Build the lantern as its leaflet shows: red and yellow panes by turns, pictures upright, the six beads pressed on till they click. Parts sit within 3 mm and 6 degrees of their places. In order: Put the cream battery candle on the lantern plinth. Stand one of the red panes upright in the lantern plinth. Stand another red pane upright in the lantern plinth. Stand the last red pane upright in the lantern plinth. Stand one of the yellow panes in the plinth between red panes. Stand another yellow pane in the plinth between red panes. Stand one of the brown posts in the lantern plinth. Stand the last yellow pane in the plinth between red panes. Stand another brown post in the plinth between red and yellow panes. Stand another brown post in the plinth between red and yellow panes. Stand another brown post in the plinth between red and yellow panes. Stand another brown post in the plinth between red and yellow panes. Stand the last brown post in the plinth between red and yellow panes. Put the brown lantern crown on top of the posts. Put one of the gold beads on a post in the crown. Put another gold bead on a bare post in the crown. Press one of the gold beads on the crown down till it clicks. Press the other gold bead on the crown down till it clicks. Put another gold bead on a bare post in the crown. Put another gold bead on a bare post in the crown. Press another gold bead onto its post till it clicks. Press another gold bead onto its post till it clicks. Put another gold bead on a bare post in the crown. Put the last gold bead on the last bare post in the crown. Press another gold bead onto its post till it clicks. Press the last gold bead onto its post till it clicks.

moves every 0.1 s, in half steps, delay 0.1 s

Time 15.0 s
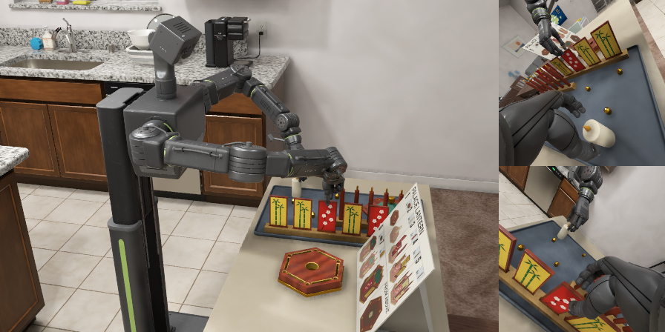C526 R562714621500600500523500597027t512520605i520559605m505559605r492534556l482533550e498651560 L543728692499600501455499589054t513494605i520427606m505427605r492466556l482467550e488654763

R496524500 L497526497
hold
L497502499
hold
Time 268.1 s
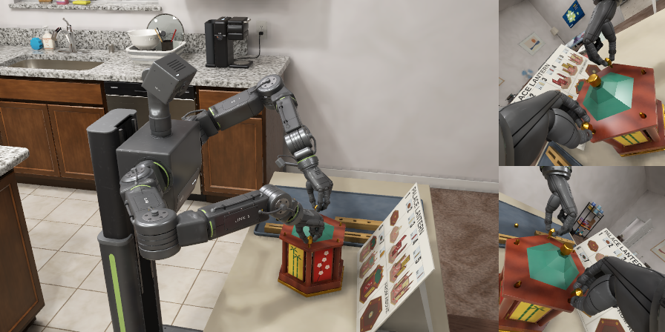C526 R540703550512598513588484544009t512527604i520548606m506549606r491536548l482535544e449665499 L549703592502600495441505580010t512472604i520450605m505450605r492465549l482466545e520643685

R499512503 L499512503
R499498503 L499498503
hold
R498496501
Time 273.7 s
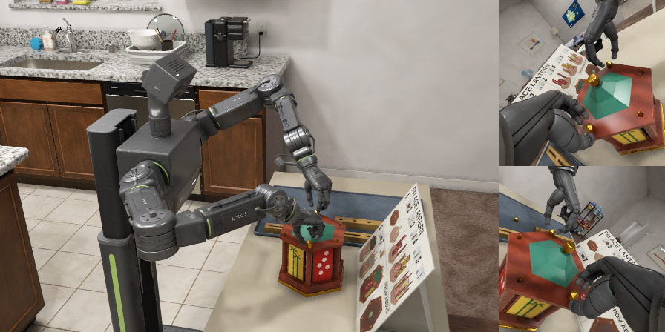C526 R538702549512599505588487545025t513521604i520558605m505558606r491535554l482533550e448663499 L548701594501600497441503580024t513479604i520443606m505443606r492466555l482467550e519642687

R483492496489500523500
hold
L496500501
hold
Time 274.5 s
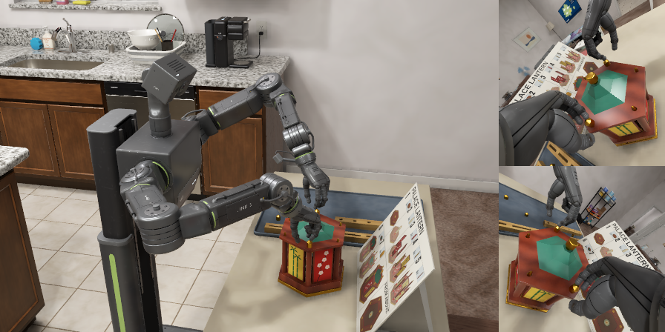C526 R536701548500600500589500546025t513521604i520558605m505558606r492534555l482533550e451661500 L547701595500600500441500580024t513479604i520443606m505443606r492466555l482467550e519642687

R499520503
R496526501
R496528501e503500501 L499504503
R496532501i499499500m501502501e502506499 L499510503
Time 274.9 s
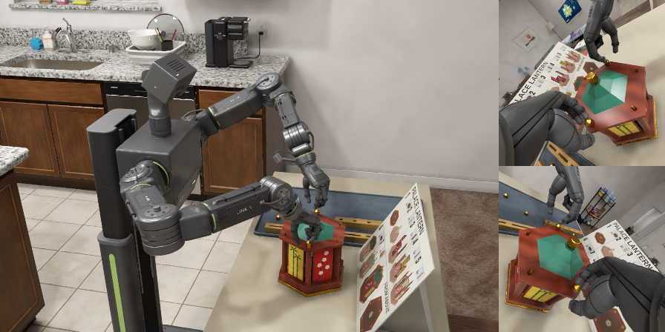C526 R536703548501600500589499546024t513521604i521559605m505555604r492534555l482533550e451662500 L547701595500600500441500580024t513479604i520443606m505443606r492466555l482467550e519642687

R498528501e504506500 L501520502
Ri498497500m501506503e504508500 L500526500
R497514499m502508504 L500530500
R497504499m502509505 L500534500i499499500
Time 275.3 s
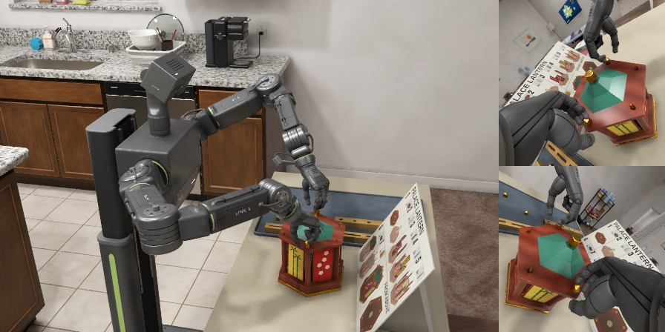C526 R536704549502600500589498546022t513521604i521559605m505552602r492534555l482533550e450662500 L547703595500600499441501580022t513479604i521443605m505444604r492466555l482467550e519643687

R500490500m502510505 L501532502503500501500m501497501
R502476499i498495499m502510504 L501528504m501495502
R503460501m502510503 L500520504m502494503
R502446506i499495499m501507502 L500508506i498497501m502493504
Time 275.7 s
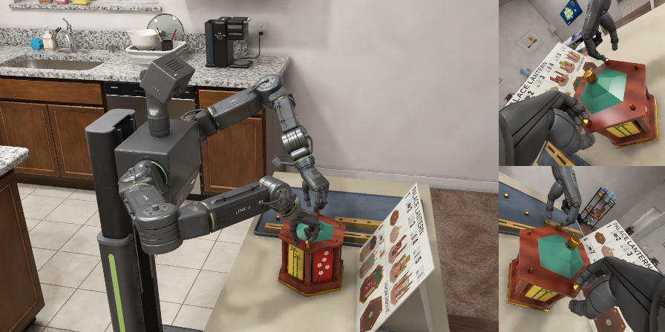C526 R535702548500600500589500546026t513521604i519557605m506561607r492534555l482533550e451662500 L547704595501600498441502581021t513479604i521444604m504446603r492466555l482467550e519644687

R502436527i501500500m499497499 L500494504m502493504e496490495
R501432553i501502500m499494498e524460519 L500480504m502493504e492484497
R499446588m499494498e538452528 L498462507i497499500m502494503
R495466613498502501500e552454536 L501448519i498501500m502495502
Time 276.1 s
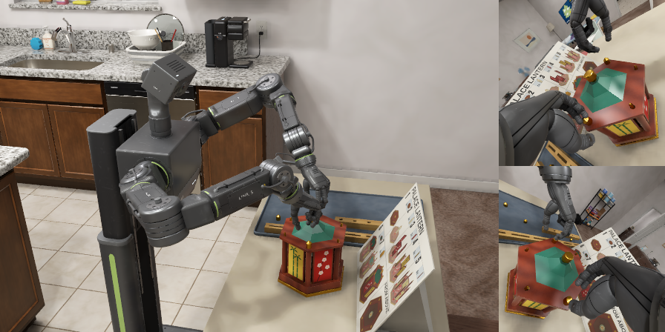C526 R536691555500600500589500546024t513521604i520557605m506559606r492534555l482533550e454656503 L547701595500600500441500581027t513479604i519440605m506439607r492466555l482467550e518642687

R497482627e563462543 L510450556500494500500i500502500m500502499
R496492625e564466546 L521462597500490500500i501502500m499504498
R499494605 L530474625500488500500
R499496577502500499500 L534478637500488500500m499502499
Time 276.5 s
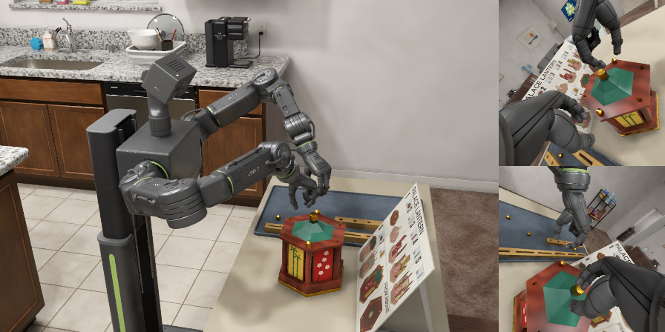C526 R536689574500600499589501545024t513521604i520557605m506558606r492534555l482533550e462650508 L550694605500600500438500578025t513479604i519442605m506441606r492466555l482467550e516640694

R499498543 L533480639502488499500i501500500
R498500518 L533478637502486499500e456526598
R497500503 L534478635502486499500e452526589
L532480629503488501500e454528577
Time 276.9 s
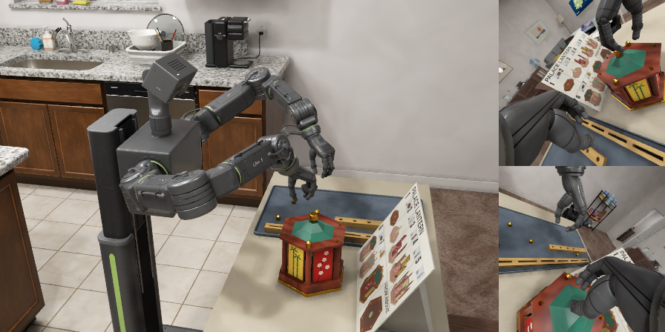C526 R536688581500600500589500545024t513521604i520557605m506558606r492534555l482533550e467648512 L557690632501600500431501573024t513479604i520442605m505442605r492466555l482467550e507645716

L526482608503490501500e462524559
L520488582503492501500e472518540
L511492547
hold
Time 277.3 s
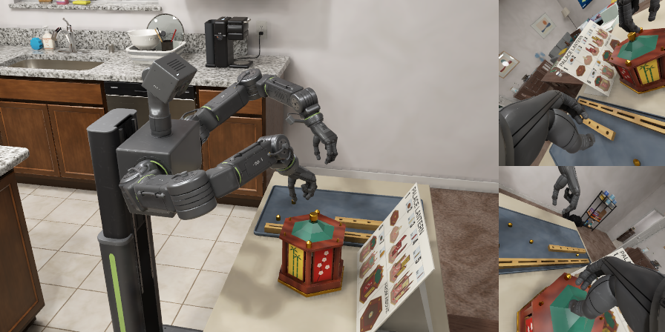C526 R536688581500600500589500545024t513521604i520557605m506558606r492534555l482533550e467648512 L560688647500600500428500569024t513479604i520442605m505442605r492466555l482467550e502648724

L500498504
hold
hold
hold
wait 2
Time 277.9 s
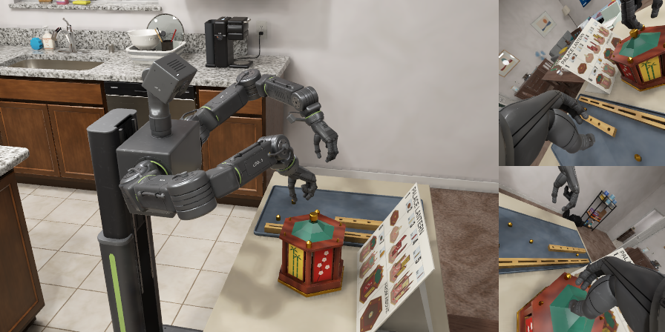C526 R536688581500600500589500545024t513521604i520557605m506558606r492534555l482533550e467648512 L561688648500600501428500569024t513479604i520442605m505442605r492466555l482467550e501648725

R497500497 L497498497
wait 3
L497500499
hold
hold
R494510517t500498500i500502501m500501500 L490512508t500502500i500499500m500499500
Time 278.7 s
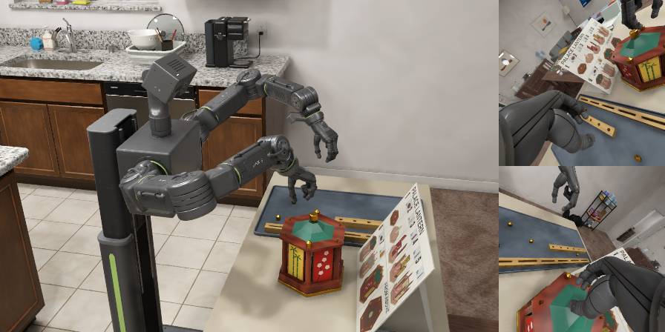C526 R536688581500600500589500545024t513521604i520557605m506558606r492534555l482533550e467648512 L561688648500600501428500569024t513479604i520442605m505442605r492466555l482467550e501648725

R489526538 L484528519499502498500
R484548570 L473554536497506499500i500499500
R482564594e554498546 L465574549498508501500
R480574610 L458590559500510500500
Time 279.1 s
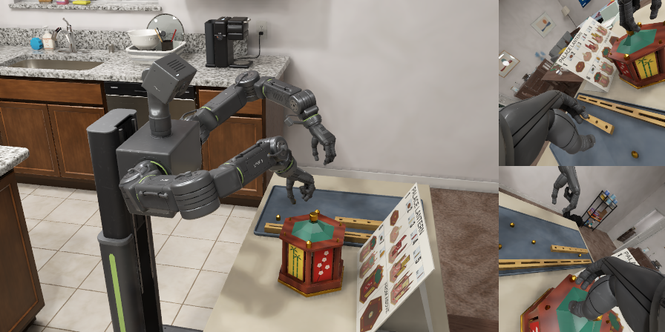C526 R535692586500600500590500545027t512519604i520559606m506559606r492534555l482533550e470648514 L559692650501600500429500570027t513481604i520441605m505441605r492466555l482467550e499651728

R477578615 L455596562500510500500
R475580616 L452598561500510500500
R475580614 L452598561501510502500
R475580614 L452598561501510502500
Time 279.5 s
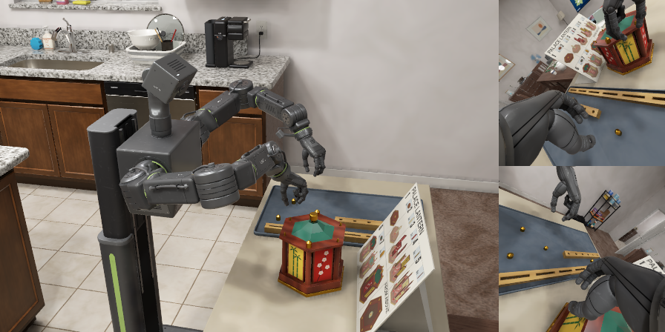C526 R532706606500600499590501545028t512519604i520559606m506559606r492534555l482533550e482649526 L552708660501600500433501574027t513481604i520441605m505441605r492466555l482467550e491663738

R475580616e569536602 L454596560500510500500
R477580615 L454594558500510500500
R477580615 L457590555500510500500
R477580614 L463572544
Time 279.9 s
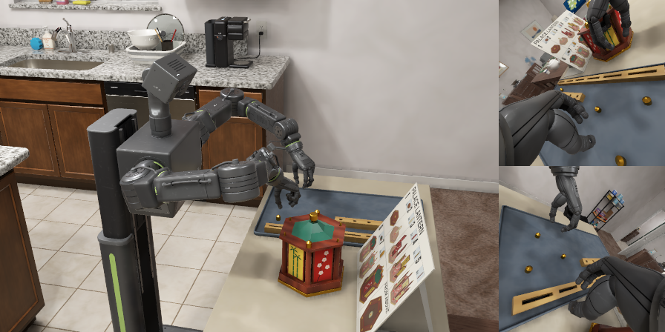C526 R528720626499600499589501545028t512519604i520559606m506559606r492534555l482533550e494655543 L544725671501600499437501578027t513481604i520441605m505441605r492466555l482467550e480672744

R476576607 L473552531500506500500
R480562589 L485528516
R486546565e515560563 L492512507
R493526537e508550531
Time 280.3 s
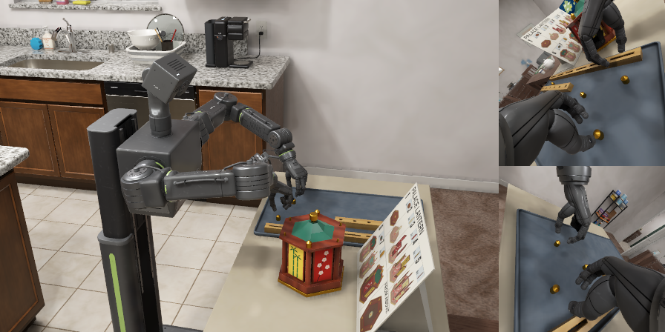C526 R524733644499600499589501545028t512519604i520559606m506559606r492534555l482533550e501665561 L539736678501600499440501580027t513481604i520441605m505441605r492466555l482467550e474677747

Re503530514
hold
hold
R497498499
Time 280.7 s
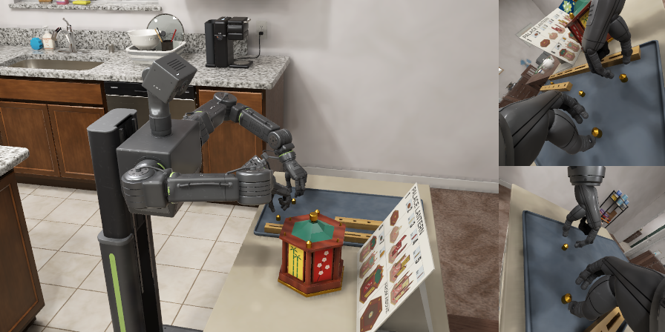C526 R524736649500600500589500545028t512519604i520559606m506559606r492534555l482533550e502671565 L539737678500600499440501580027t513481604i520441605m505441605r492466555l482467550e473677747

hold
R497508499e500516500 L497506499e502498499
R497524497e500540496 L497522499501500502500e504496499
R497538497e499564496 L497536499
R497544499e496574495 L497542499
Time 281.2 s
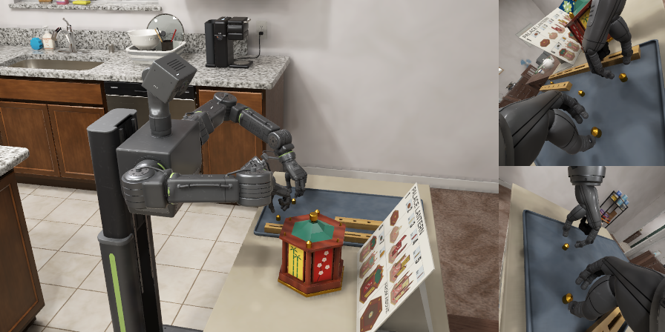C526 R524738649500600500589500545028t512519604i520559606m506559606r492534555l482533550e502673565 L539738678500600499440501580027t513481604i520441605m505441605r492466555l482467550e474677747

R497536499e495558493 L497536499
R497522499e496536495
hold
hold
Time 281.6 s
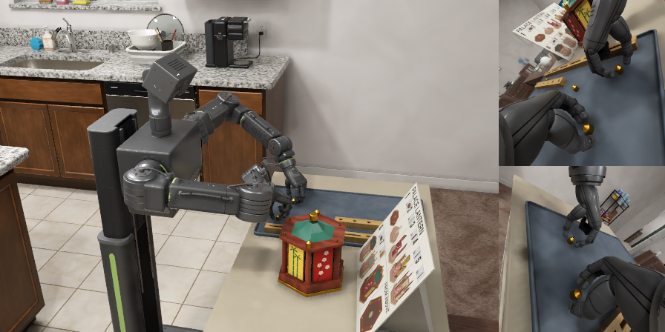C526 R523744649500600500589500545028t512519604i520559606m506559606r492534555l482533550e501684564 L539744678499600500440500580027t513481604i520441605m505441605r492466555l482467550e476676746

hold
Rt500503500i500495500m500497500 Lt500497500i500503500m500503500
Rt500509500i500493500m500491500 Lt500492500i500509500m500508500
Rt500511500i500493500 Lt500494500i500505500m500504500
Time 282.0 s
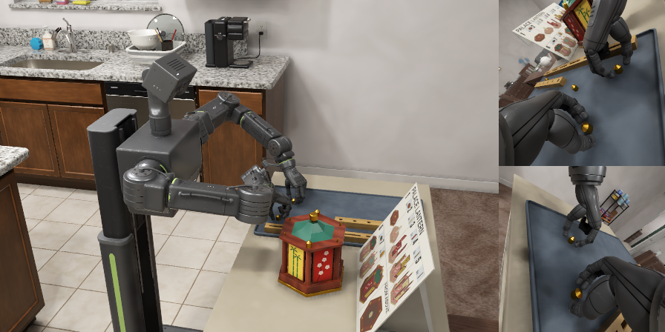C526 R524744649500600500589500545025t513520604i520557606m506557606r492534555l482533550e501684564 L539744678499600500440500580025t513480604i520443606m505442605r492466555l482467550e476676746

Rt500505500i500493499 Lt500494499i499503499m500502499r500500499l500500499
Rt500504500i500494500m500496500 Lt500499500i500503500m500502500r500500501l501500500
Rt500502499i500497499m500497499 Lt500497500i500505500m500505500l501500500
Rt501507498m499496498r500500498l500500498 Li500504500m500504500r500500501l500500501
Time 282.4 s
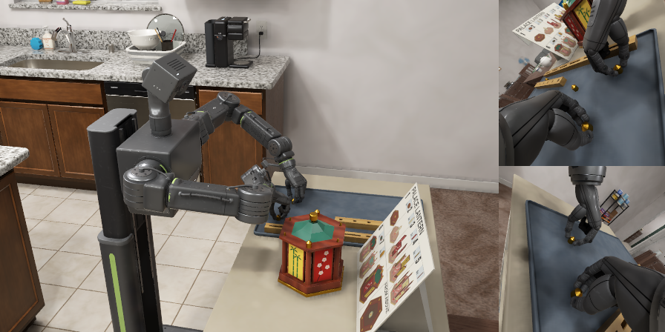C526 R524744649500600500589500545011t512526605i520550606m506551606r492534555l482533550e501684564 L539744678500600500440500580014t513474604i520448605m505447605r492466555l482467550e476676746

Lt500496500m500504500
Rt501509498i499496499m500495498r500500497 Lt500496499i499502499m500501499r500500499l500500499
Rt500508498l501500498 Lt501493498i499504499m500502499r500500497l500500498
R497496499r500500498 L497496499
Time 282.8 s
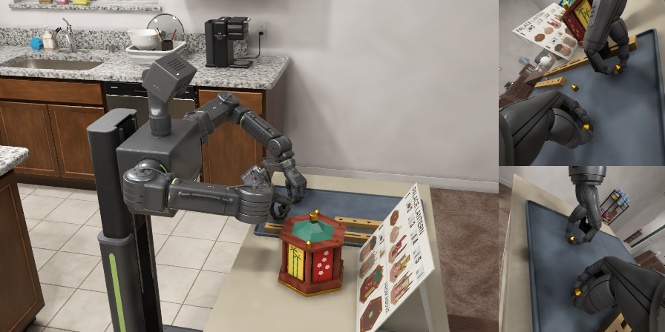C526 R524744649500600500589500545010t513528604i520550605m505550605r492534553l482533548e501684564 L539744678500600500440500580011t513473605i520450605m505449605r492466555l482467550e476676746

R497480499r500500498l500500498e499504498 L497482499t501492498i499505499m500504499l501500498
R497458499e498506490 L498464494r500500498l501500498
R497426497e502472489 L499442479r500500498
R496400491r500501499l500501499e505426490 L502426459
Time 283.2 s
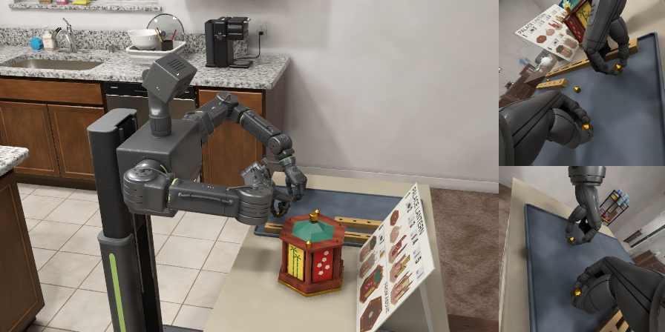C526 R524739649500600500589500545010t513528605i520549605m506550606r492534551l482533546e501683563 L539740677500600500440500580010t513473604i520451606m506450605r492467552l483467547e475676747

R500388466e499384468 L506418430r500500498l500500498
R504390437m499495498r500501499e488390440 L509420405e572468469
R508408403t500508498r500501498l500501499e475418405 L512426389
R510428379500500500500e463450384 L511428382r499499498l500499499
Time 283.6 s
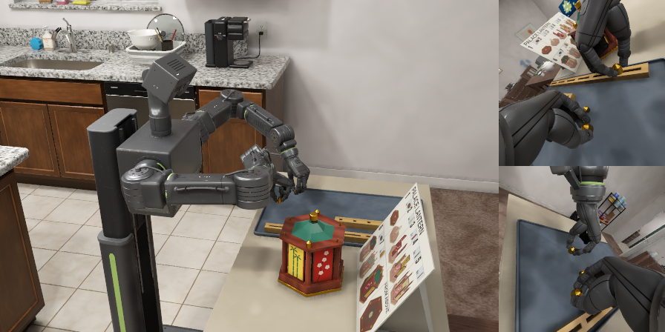C526 R524722643500600500589500545009t513528605i520549605m505550606r492535550l482534545e501669558 L541728666500600500440500580010t513473605i520451606m506450605r492467550l483467545e481673744

R512442367e452464377 L511428382
R511446364e441472377 L509428383
R511446364e431476380 L510426385
R511448364e423482386 L510426385r500499499l500499499
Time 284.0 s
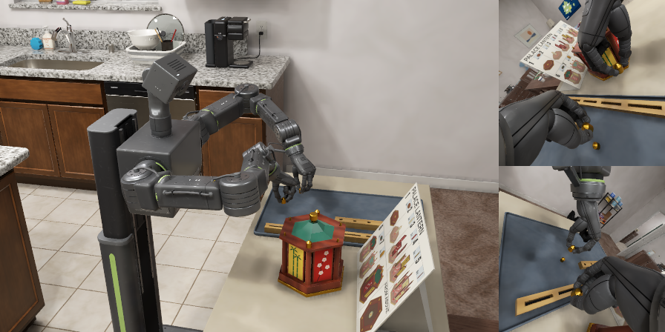C526 R526712621501600500589499545009t513528605i520549605m505549605r492535548l482534544e493662538 L543715646499600500440499580010t513473605i520451606m506450605r491466549l482466545e497664734

R512448363e417486394 L512426384
R512448363e412492403 L511428382
R512448361t499509497e409496412 L511426382499500498500
R511448364e408500421 L510428385
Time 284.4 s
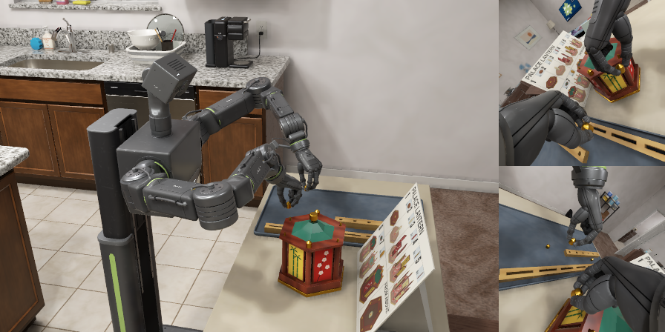C526 R529703598500600500589499545009t513528605i520549605m505549605r492535548l482534544e480659519 L546703626499600500440499580010t513473605i520451606m506450605r492465548l482465544e509654719

R511448364e413502434 L509428388
R511448365e419506445 L509432394
R512448367e425508454 L508446414
R510450374e435506465 L506458436
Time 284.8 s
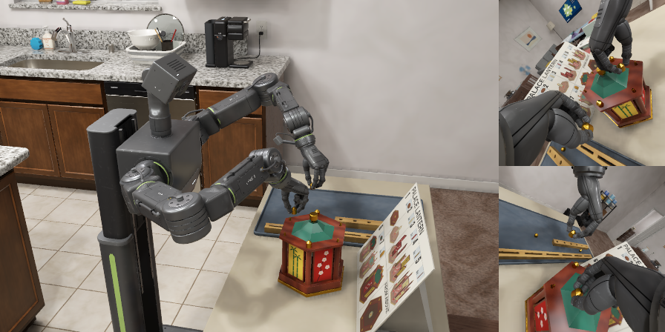C526 R531693571500600500589499545008t512528604i520549605m505549605r492535548l482534544e461659505 L548690605499600500440499580010t513473605i520451606m506450605r492465548l482465544e517644697

R508458397 L502476465
R505468423
R503482458
hold
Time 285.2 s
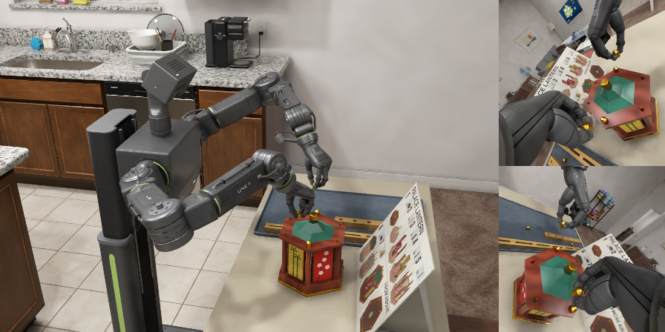C526 R533688557500600501589499545008t511529604i520550606m505549605r492535548l482534544e454660502 L548687600500600500440500580010t513473605i520451606m506450605r492465548l482465544e518643693

R499496498t502505499m500497499
R498498501r500500501
Rl501500501
Rm500498499
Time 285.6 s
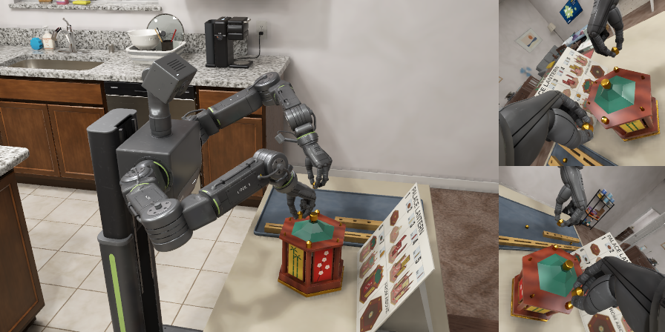C526 R533687555500600500589500545009t512528604i520549606m505549605r492535549l482534544e454660501 L549687600500600500440500580010t513473605i520451606m506450605r492465548l482465544e518643693

hold
L499498503
R500498504 L500498504
hold
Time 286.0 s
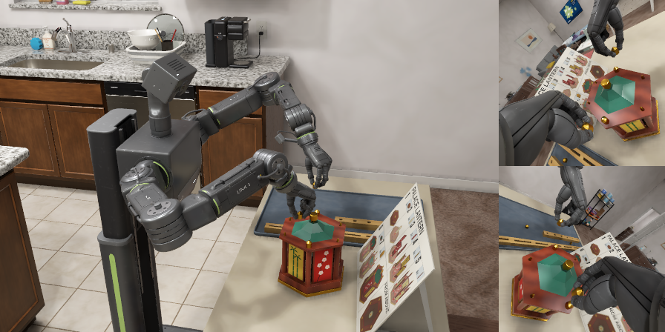C526 R533687555500600500589500545009t512528604i520549606m505549605r492535549l482534545e453660501 L549687600500600500440500580010t513473605i520451606m506450605r492465548l482465544e518643693

hold
hold
hold
R513508501501504497500 L485508493
R533518503500506496500 L472518483497500499500
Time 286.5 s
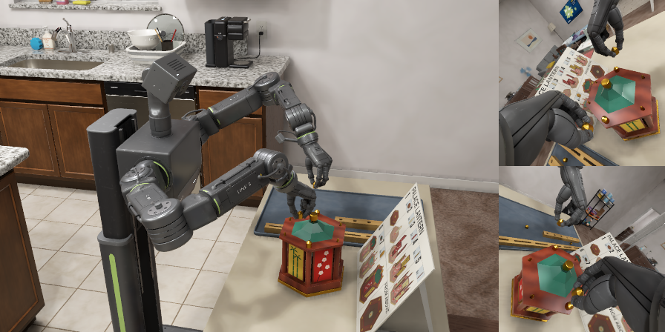C526 R533687556500600500589500545009t512528604i520549606m505549605r492535549l482534545e454660501 L549687601500600500440500580010t513473605i520451606m506450605r492465548l482465544e518643693

R561536503502512493500 L449534466496500495500
R585550504503516490500t500507498 L433544453493500494500
R599558503505520490500m500497499e560518529 L421552442493500492500
R599560503504520488500t500508498i499496499e561518532 L421554442493500494500t500492497i500504498r500499500
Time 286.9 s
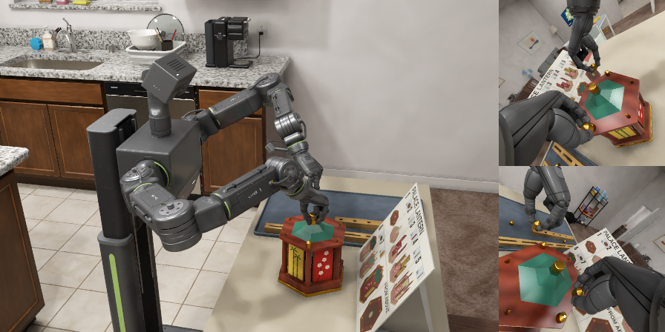C526 R544694556504600501592496538009t512528604i520549606m505549605r492535549l482534545e459662503 L540693594503600498440503580010t513473605i520451606m506450605r492465548l482465544e518643690

R582548503503516490500m500496499r500500499l500500499 L433546453493502494500
R562534505503512490500 L449532466
R534520504i499495498 L468518482
R514508503500504496500m500496498
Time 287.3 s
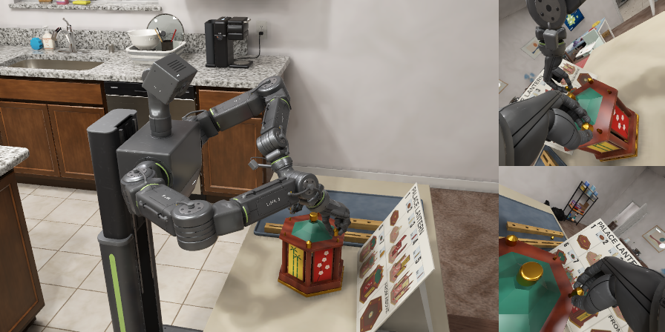C526 R558702556508600503595491530008t512529604i520549606m505549606r492535549l482534544e468665508 L530701586506600495441508580009t512472604i521451605m506450605r492464548l482465544e520643682

Rt501507498i499496498
Rt501506498i500497499m500497498
Rm500497499r500500501l500500501
hold
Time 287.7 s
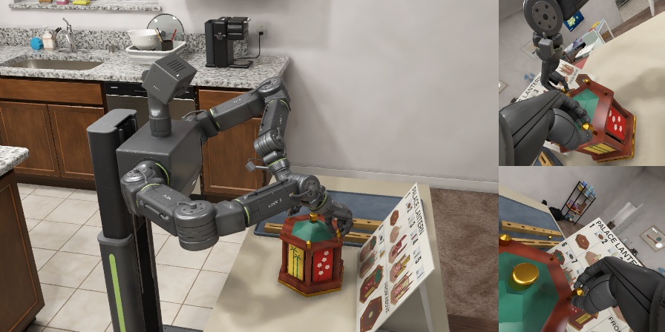C526 R560702556510599503595490528008t512528604i520549605m505549605r492535549l482534544e469665509 L529701585506600494441508580009t512472604i521451605m506450606r492464548l482465544e520644681

R499502503 L499500503
R501504502500500504500 L501504502499498498500
R501508504498500507500 L501508502
R501512504 L499512503i499503500m499504498
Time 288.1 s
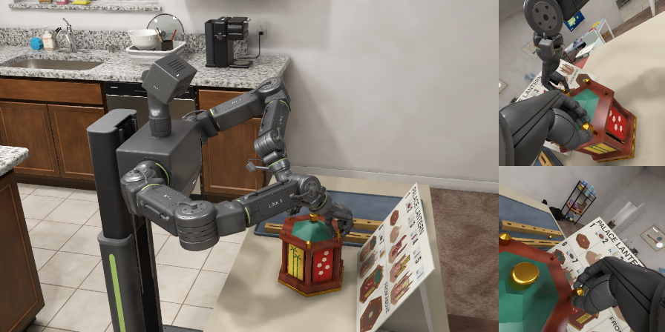C526 R560703556508600503595492529008t512528604i520549605m505549606r492535550l482534545e470665509 L529702585506600494441508580009t512472604i521451605m506450606r492464548l482465544e520644681

R499514503 L499512503500498500500
R499512503 L499512503
R496512501 L498512501t501493498i499504498
R498498501i499496499 L498498501
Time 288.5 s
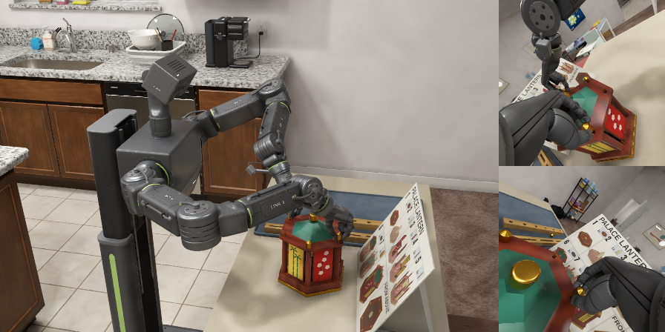C526 R560705556507600502596493529008t512529604i521549605m505549606r492535550l482534545e470666510 L529704586506600494440508579009t512472604i520451606m505450605r492464548l482465544e521645680

Rm500496498
hold
Rt501506498 L499496503
hold
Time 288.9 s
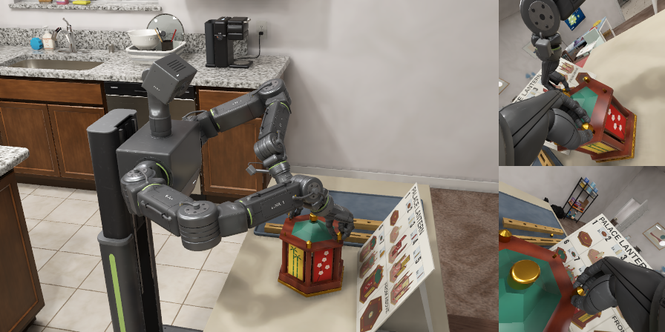C526 R560705556506600502596493529008t512528604i520549606m505549605r492535550l482534545e471666510 L529704585506600494440508579009t512472604i520451605m505450605r492464548l482465544e521645680

hold
Rt500506499m500497499
L496502501
L496508501
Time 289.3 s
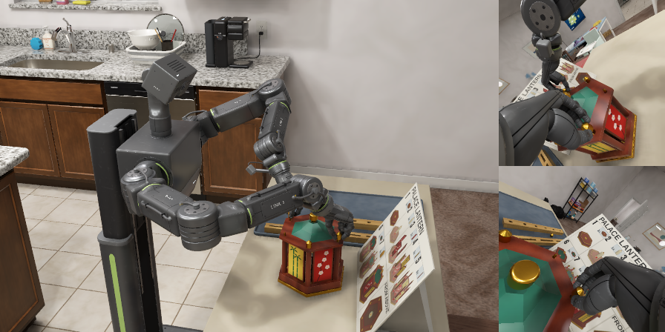C526 R560705556507600502596493529008t512528604i520549605m505549606r492535550l482534545e470666510 L529703585506600494440508579009t512472604i520451605m505450605r492464548l482465544e521645680

Ri499497499 L496510501
L496510501502502499500
L496506501
hold
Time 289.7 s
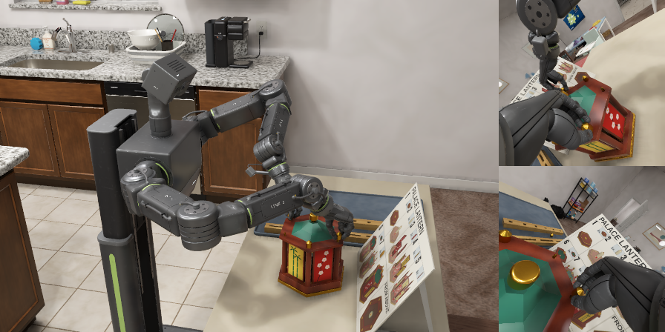C526 R560705556507600502596493529008t512528605i520549606m505549606r492535550l482534545e470666510 L529705585506600495440508580009t512472604i520451605m505450605r492464548l482465544e521646680

hold
L499500503
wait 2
R497490503
R497484503
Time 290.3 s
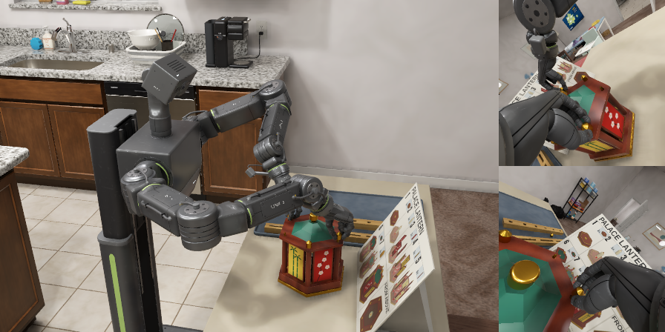C526 R560705556507600502596493529008t512528605i520549606m505549606r492535550l482534545e470666510 L529706586507600495441508580009t512472604i520451605m505450605r492464548l482465544e521646680

R499484503
hold
hold
hold
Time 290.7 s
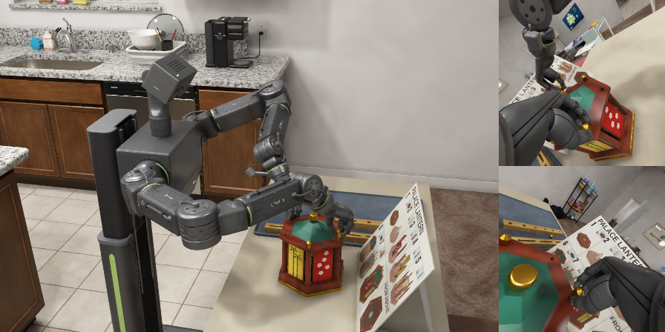C526 R560703556507600502596493529009t512528605i520549606m505549606r492535550l482534545e471665510 L529706586507600495441508580009t513472604i520451605m505450605r492464548l482465544e521646680

R496498501
R496502501500500496500
R494506500501500491500
R494510500501500491500
R496510500
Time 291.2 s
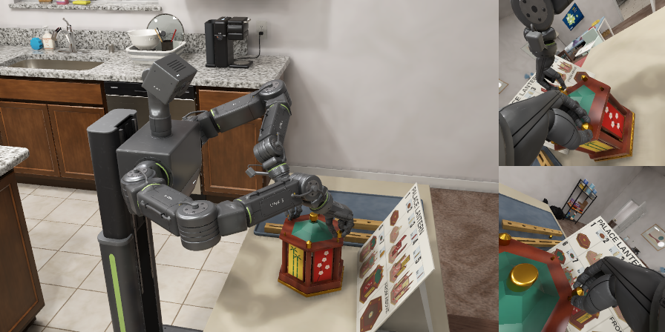C526 R560703556509600503595491529009t512528605i520549606m505549606r492535550l482534545e470666509 L529706586507600495441508580009t513472604i520451605m505450605r492464548l482465544e521646680

R497510503
R499510503
R499512503
R498510501
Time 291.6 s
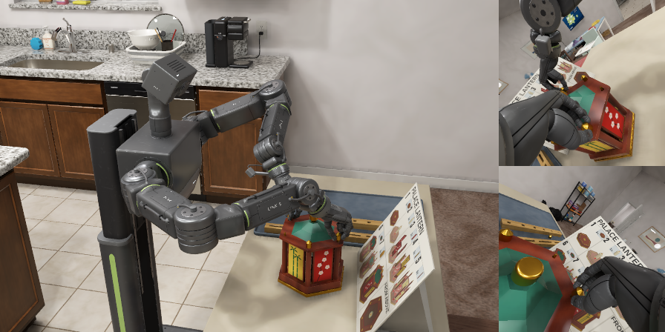C526 R560705556511599503595489528009t512528605i520549606m505549606r492535550l482534545e469667508 L529706586507600495441508580009t512472604i520451605m505450605r492464548l482465544e521646680

Rt502506498
R499502503
hold
R499500503
